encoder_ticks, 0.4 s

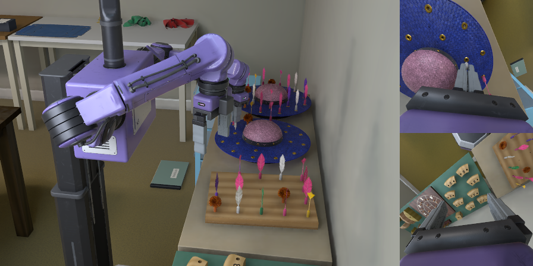R joints 163 65 46 108 73 134 -171, 402 -332 439, 0 0 -100, 39 92 0, 94. L joints 138 103 34 114 -70 -105 97, 383 465 123, 0 0 -100, -74 67 0, 6. Torso joints 756. Base. Camera 546 -1324 965, -15 88 -45, 98 17 0
3901,2786,2572,3276,2874,3574,107,94,3621,3223,2436,3351,1255,857,3157,6,756,0,0,2048

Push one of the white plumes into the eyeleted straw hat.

3901,2786,2571,3276,2874,3574,107,94,3616,3206,2376,3330,1201,948,3118,0,756,0,0,2048
